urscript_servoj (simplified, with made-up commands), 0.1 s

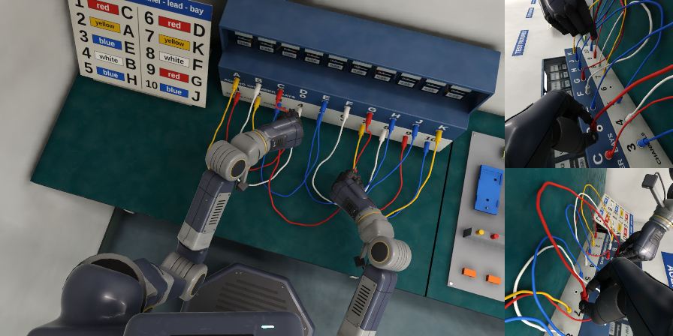R joints -24 -6 31 115 46 -60 -112, 486 -150 102, 83 -9 -55, 13 99 3, 2, tips 15 35 124, 16 58 126, 7 45 63, -10 43 57, -22 42 52. L joints -29 18 16 104 19 -61 -89, 567 38 157, 82 12 -56, -16 99 -3, 0, tips 14 -36 125, 19 -58 127, 7 -45 62, -10 -43 56, -22 -41 51. Torso joints 582. Base. Camera 149 -10 1148, 27 9 -96, 29 -96 -1
right: servoj([-0.4247, -0.1028, 0.5405, 2.0046, 0.8111, -1.0421, -1.9615])
right: rq_move(251)
right: set_thumb([0.015, 0.035, 0.124])
right: set_index([0.016, 0.058, 0.126])
right: set_middle([0.007, 0.045, 0.063])
right: set_ring([-0.010, 0.043, 0.057])
right: set_little([-0.022, 0.042, 0.052])
left: servoj([-0.5010, 0.3144, 0.2865, 1.8113, 0.3256, -1.0589, -1.5619])
left: rq_move(255)
left: set_thumb([0.014, -0.036, 0.125])
left: set_index([0.019, -0.058, 0.127])
left: set_middle([0.007, -0.045, 0.062])
left: set_ring([-0.010, -0.043, 0.056])
left: set_little([-0.022, -0.041, 0.051])
set_torso([0.582])
set_base([0.000, 0.000, 0.0000])

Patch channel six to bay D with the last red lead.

right: servoj([-0.4229, 0.0221, 0.5548, 1.8250, 0.8732, -1.0827, -2.1745])
right: rq_move(255)
right: set_thumb([0.016, 0.044, 0.122])
right: set_index([0.017, 0.049, 0.123])
right: set_middle([0.007, 0.045, 0.064])
left: servoj([-0.4224, 0.4153, 0.2817, 1.6541, 0.4992, -1.0936, -1.7667])
left: set_thumb([0.020, -0.055, 0.118])
left: set_index([0.020, -0.037, 0.119])
left: set_middle([0.007, -0.045, 0.063])
left: set_ring([-0.010, -0.043, 0.057])
left: set_little([-0.021, -0.041, 0.051])
